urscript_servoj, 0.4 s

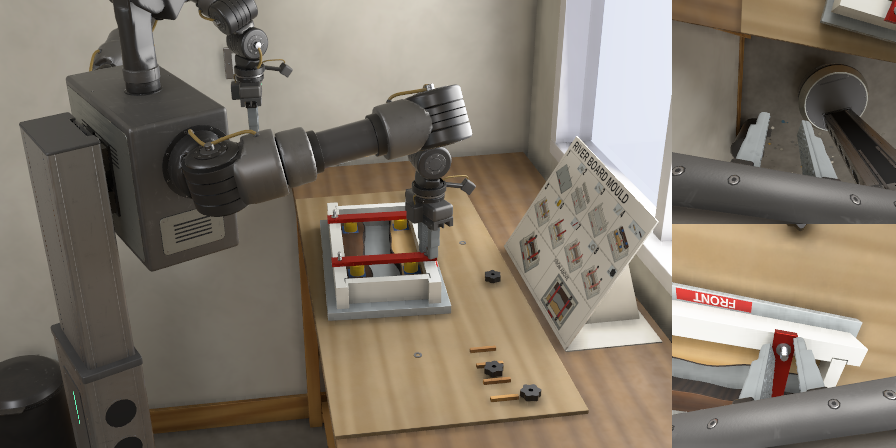R joints 101 21 -117 94 -66 9 -14, 549 -189 982, 0 0 -100, -7 -100 0, 23. L joints 132 44 -121 133 -71 21 -34, 402 296 1135, 0 0 -100, -48 -88 0, 32. Torso joints 812. Base. Camera -464 -1540 1904, 45 77 -45, 85 -52 -4
servoj([1.7685, 0.3731, -2.0502, 1.6378, -1.1531, 0.1543, -0.2450]) # right
rq_move(202) # right
servoj([2.2954, 0.7731, -2.1059, 2.3245, -1.2318, 0.3646, -0.5902]) # left
rq_move(180) # left
set_torso([0.812])
set_base([0.000, 0.000, 0.0000])

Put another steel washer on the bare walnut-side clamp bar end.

servoj([1.8744, 0.4773, -2.0983, 1.8019, -1.1408, 0.1791, -0.5945]) # right
rq_move(195) # right
servoj([2.2956, 0.7679, -2.1038, 2.3253, -1.2308, 0.3659, -0.5842]) # left
set_base([0.000, 0.000, 0.0001])
